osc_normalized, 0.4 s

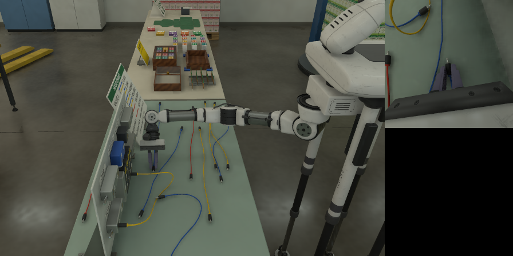R 885 -67 17, -3 57 -82, 100 1 -3, 13. Base. Camera 763 1075 939, -4 -85 -53, -100 4 1

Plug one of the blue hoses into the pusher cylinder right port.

[-0.003, 0.090, 0.275, -0.003, -0.012, -0.244, 1.00, 0.000, 0.000, 0.000]
